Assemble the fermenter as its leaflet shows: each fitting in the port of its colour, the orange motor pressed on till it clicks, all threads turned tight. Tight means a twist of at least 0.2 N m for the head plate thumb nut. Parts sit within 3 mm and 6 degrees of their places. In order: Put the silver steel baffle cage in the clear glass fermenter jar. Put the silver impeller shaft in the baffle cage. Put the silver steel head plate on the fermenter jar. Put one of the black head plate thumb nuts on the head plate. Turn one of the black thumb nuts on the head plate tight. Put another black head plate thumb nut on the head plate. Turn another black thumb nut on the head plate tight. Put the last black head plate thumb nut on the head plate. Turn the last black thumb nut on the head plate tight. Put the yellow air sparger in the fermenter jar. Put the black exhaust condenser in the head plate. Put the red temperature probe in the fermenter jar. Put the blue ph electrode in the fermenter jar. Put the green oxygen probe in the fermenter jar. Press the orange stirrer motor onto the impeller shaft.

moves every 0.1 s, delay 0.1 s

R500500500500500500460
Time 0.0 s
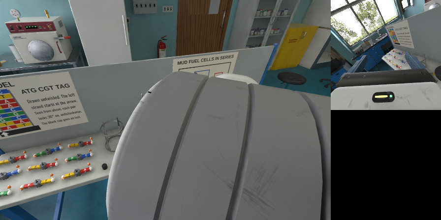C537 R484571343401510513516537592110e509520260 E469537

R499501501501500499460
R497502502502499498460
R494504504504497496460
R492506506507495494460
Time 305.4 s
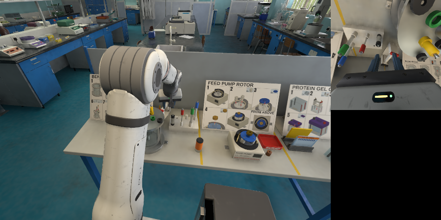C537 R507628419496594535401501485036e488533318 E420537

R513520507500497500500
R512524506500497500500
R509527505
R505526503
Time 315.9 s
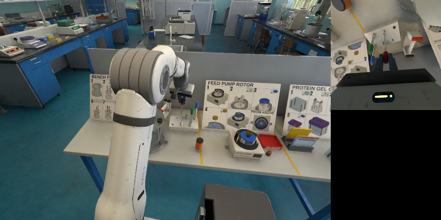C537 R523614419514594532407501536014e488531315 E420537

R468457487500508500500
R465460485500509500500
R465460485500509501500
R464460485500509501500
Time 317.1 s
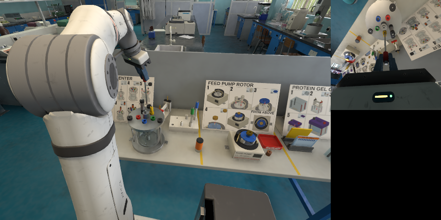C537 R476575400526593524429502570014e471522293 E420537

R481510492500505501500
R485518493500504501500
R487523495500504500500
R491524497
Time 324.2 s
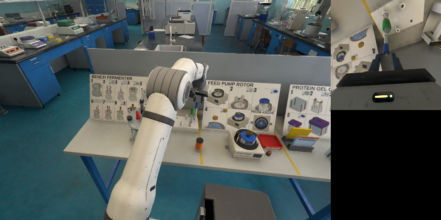C537 R550630435516594531409501542032e503549335 E420537

R500511500
R500506500
R500503500
hold
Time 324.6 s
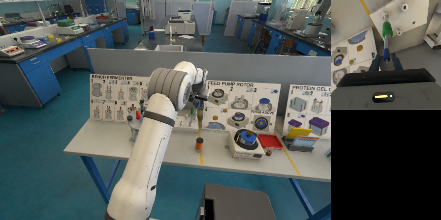C537 R550634435516594532409501542032e504550335 E420537

hold
hold
R500490500
R500480500
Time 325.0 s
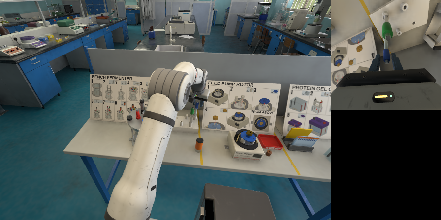C537 R550633435516594532409501542032e503550335 E420537

R499473499
R499475499500500500497
R498485499
R497499498500500499500
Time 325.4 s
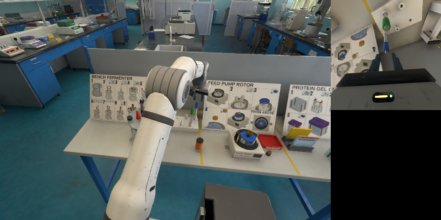C537 R549623435516593532410501543029e502547333 E420537

R497513499
R498520500
R500522500
R500520500
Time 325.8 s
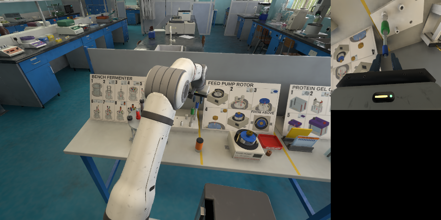C537 R548630434517593532409502542029e502548334 E420537

R500513499
R500508500
R500504500
R500502500
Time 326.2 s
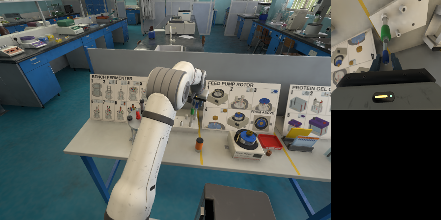C537 R548635434517593532409502542029e503549335 E420537

hold
hold
R500500500
hold
R500500500500500500479
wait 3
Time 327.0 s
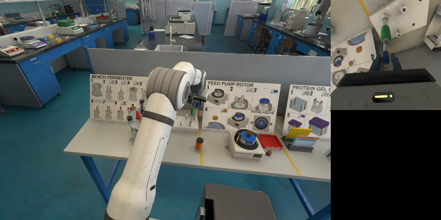C537 R548635434517593532409502542021e503549335 E420537

hold
hold
R500498500
R500491500
R500481500
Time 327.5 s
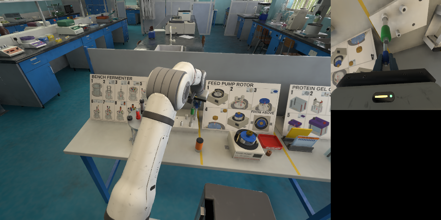C537 R548634434517593532409502542017e503549335 E420537

R500467499
R499456499
R493452496500499500500
R486456492500497500500
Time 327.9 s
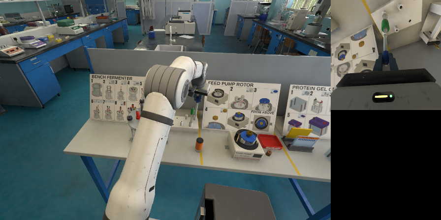C537 R548620434517593532410501543017e501545331 E420537

R474464484500496500500
R465471478500494500500
R459476475500493500500
R458477474500493500500
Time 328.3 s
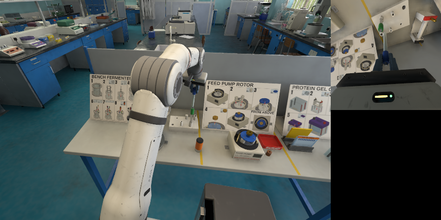C537 R537605427515593533407502536017e493535320 E420537

R458479473500494500500
R457478473499494500500
R457479474499493501500
R457479474499493501500
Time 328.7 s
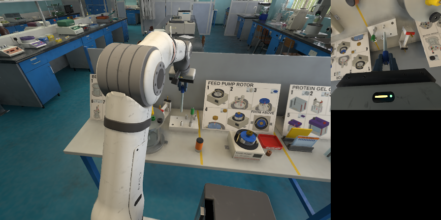C537 R519596416512593535404502527017e484526306 E420537

R457480473500493500500
R456481472500493500500
R455483472500493500500
R456484473499493501500
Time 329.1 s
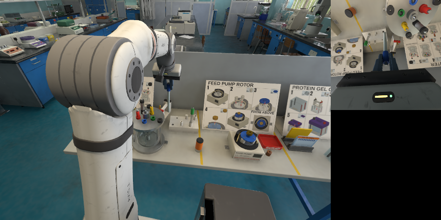C537 R501588405508593536402502517017e478521291 E420537

R457486473499493501500
R459488475500493500500
R465491478500494500500
R472494482500495500500
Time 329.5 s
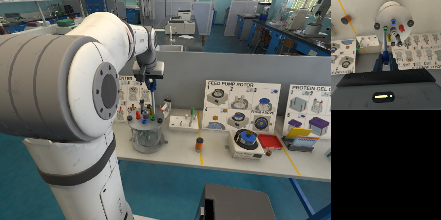C537 R483583394505593536400502508017e474519278 E420537

R481502489499496501500
R489508494
R495508498
R499505499
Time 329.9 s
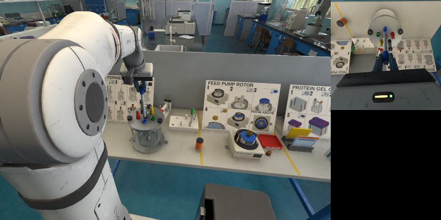C537 R476584389503593536400502503017e474519275 E420537

R500502500
R500502500
R500501500
hold
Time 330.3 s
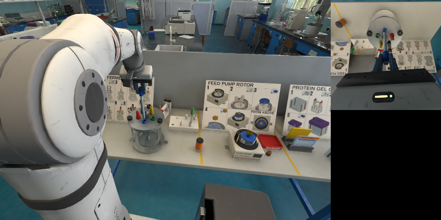C537 R476585389503593536400502503016e474519275 E420537

hold
R501504500
R501509499
R500511499
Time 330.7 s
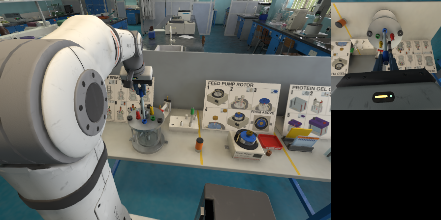C537 R476587389503593536400502503016e474519275 E420537

R500509500
R500511500
R500516500
R500523500
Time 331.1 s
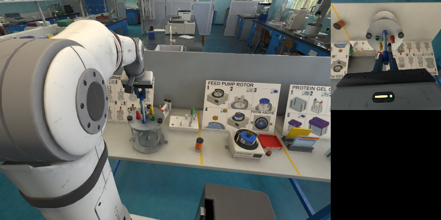C537 R476592389502593536400501503016e474519276 E420537

R500528500
R501531500
R501531500
R501531499
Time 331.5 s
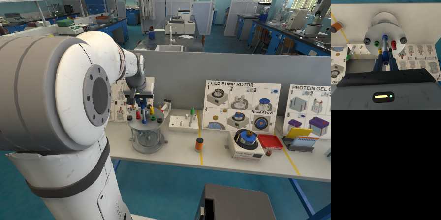C537 R476605389502593536400501503016e474520279 E420537

R501531499
R501528500
R501524500
R501517500
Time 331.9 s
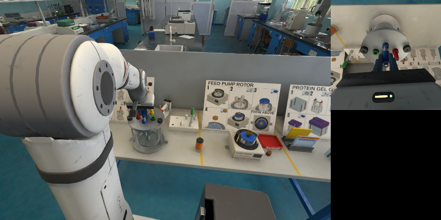C537 R476616389502593536400501503016e474520284 E420537

R501512500
R501506500
R501504500
hold
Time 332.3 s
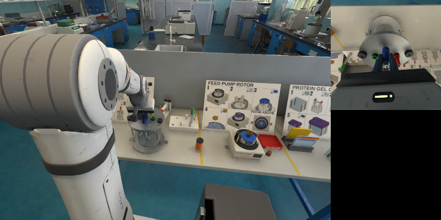C537 R476620389502593536400501503016e474520286 E420537

R501501500
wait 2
R501500500500500500510
R501500500500500500508
hold
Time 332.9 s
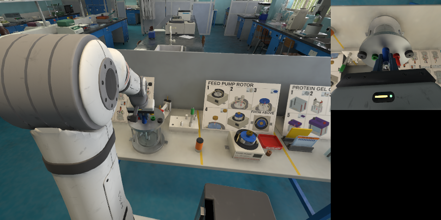C537 R476620389502593536400501503017e474520286 E420537

hold
R500495500
R500486500
R501478500
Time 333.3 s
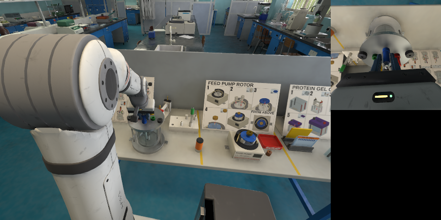C537 R476619389502593536400501503024e474520285 E420537

R502472501
R506476503500501500507
R512485506500503500500
R519494509500504500500
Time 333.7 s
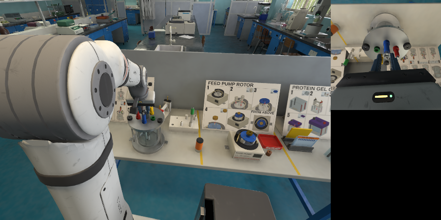C537 R478609390502593536400501504029e474520282 E420537

R526500513500505500500
R534503517500506500500
R542507521500507499500
R547509523500508499500
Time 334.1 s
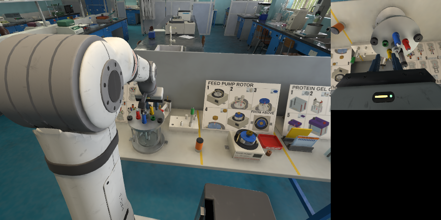C537 R490610396505593535401501512031e477521290 E420537

R549509524500509500500
R549508524500509500500
R549509523500509500500
R549509523500509499500
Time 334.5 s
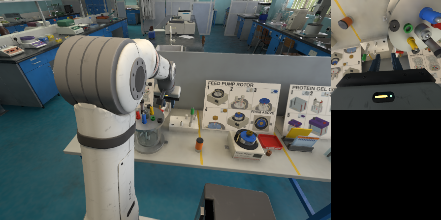C537 R511613405509594534403501524031e483525303 E420537

R549509524500509499500
R547509523500508499500
R543510521501507500500
R535512517501506500500
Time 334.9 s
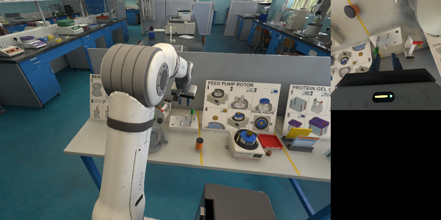C537 R531618415514594532406501535031e492532315 E420537

R525517512500505500500
R515522507500503499500
R507525504
R503524501
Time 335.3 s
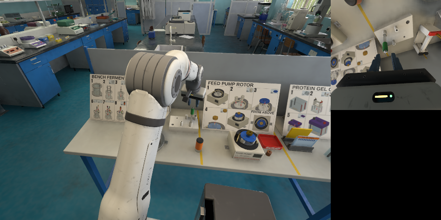C537 R540625419515594531409501541031e496537322 E420537

R501521500
R500515500
R499509500
R499505500
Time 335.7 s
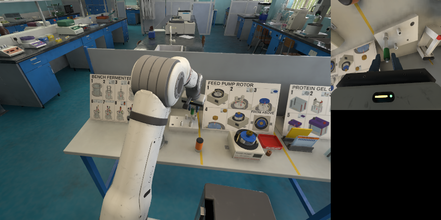C537 R540633420516594532409502541031e497538324 E420537

hold
R500501500
hold
hold
hold
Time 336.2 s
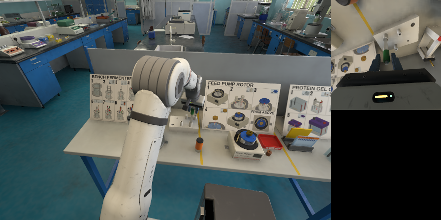C537 R540634420516593532409502541031e497539324 E420537

R499500499500501500494
R498501498500501500477
hold
hold
hold
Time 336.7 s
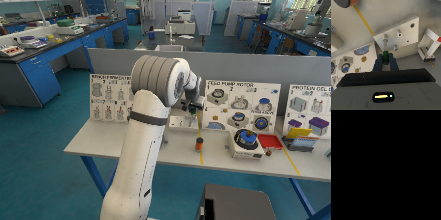C537 R540635419516594532409501541017e497538324 E420537

R500498500
R500490500
R500480500500500500500
R499466500
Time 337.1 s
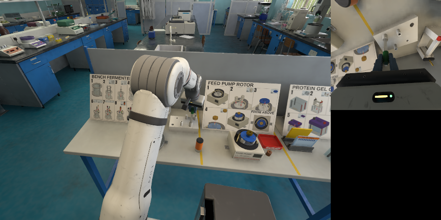C537 R540631419516594532409501542017e497537322 E420537

R498456499500499500500
R492450496500496500500
R484452492500491500500
R471458488500484500500
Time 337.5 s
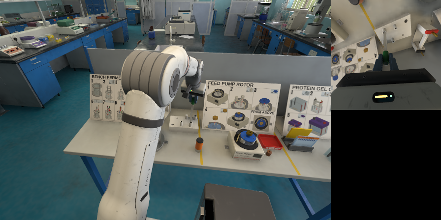C537 R537612418514594532407501536017e493532315 E420537

R461465484500479500500
R456470481500476500500
R456472480500475500500
R455472480500475500500
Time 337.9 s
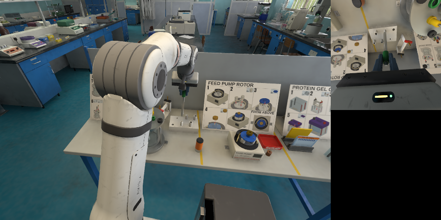C537 R520598410503593535400502504017e486526303 E420537

R454472479500475501500
R454475479500474501500
R455479479500474500500
R458485481500477500500
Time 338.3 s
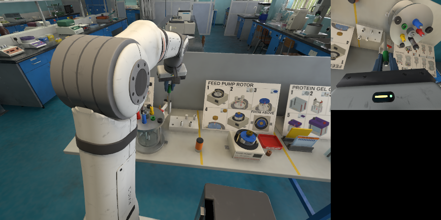C537 R501588402490593534405501468017e481522293 E420537

R462490482500480500500
R470496486499483500500
R479498490499487500500
R487500494500492501500
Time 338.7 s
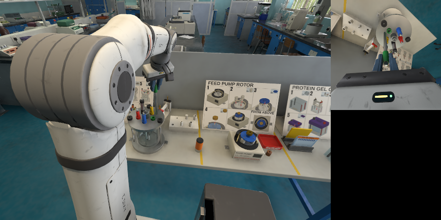C537 R488585396482594530416501445017e478521287 E420537

R492499496500496501500
R496499498500498500500
R498500499
hold
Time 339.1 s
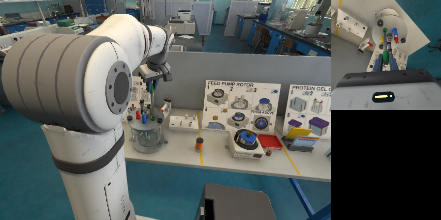C537 R486585394480594529419501442017e478521286 E420537

hold
hold
R499504500
R499508499
R500510500
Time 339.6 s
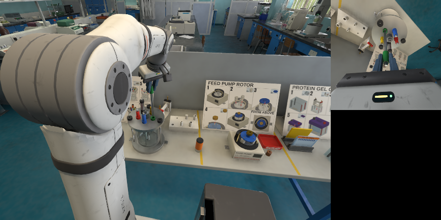C537 R485586394480594529418501442017e477521286 E420537

R500509500
R500511500499500500500
R500515500
R500522500
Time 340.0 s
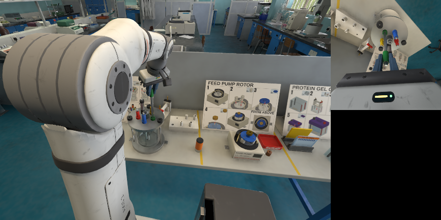C537 R485591394480594528418500442017e478521288 E420537

R500528499
R500531499
R501531500
R501531500
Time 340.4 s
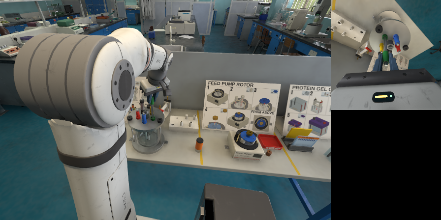C537 R485603394480594529419500442017e478521290 E420537

R501530500
R500528499
R501524499
R501517500
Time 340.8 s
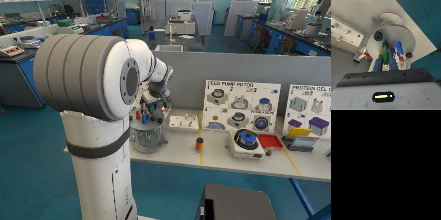C537 R485616394480594528419500442017e479522294 E420537

R501511500
R501507499
R501504499
R501502499
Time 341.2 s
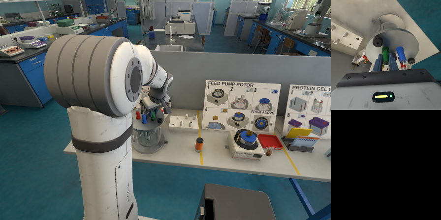C537 R485620394480594529419500442017e480523296 E420537

hold
hold
hold
R501500500500500500510
R501500500500500500507
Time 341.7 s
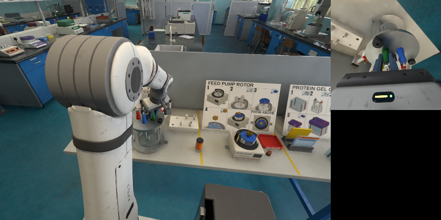C537 R485621394479594529419500442017e480523296 E420537

hold
hold
R500494500
R500485500
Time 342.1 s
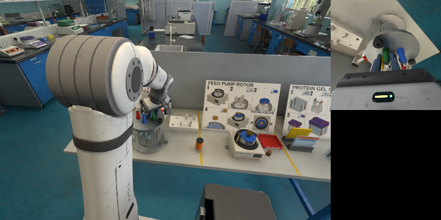C537 R486620394480594529419500442024e480523296 E420537

R500476499
R500471499500501500500
R505474499500503500532
R512484498500507500500
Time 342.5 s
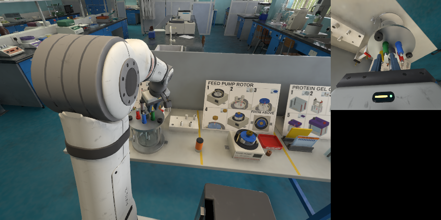C537 R486609394480594529418500443026e479522291 E420537

R518494498500510500500
R522500497500512500500
R524504496499513500500
R526507496499514500500
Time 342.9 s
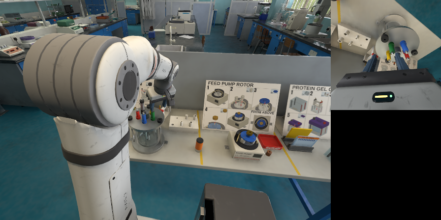C537 R495609393485594532409500458056e480521290 E420537

R531514496500517499500
R538524494500521499500
R544531492500524500500
R547534492500526500500
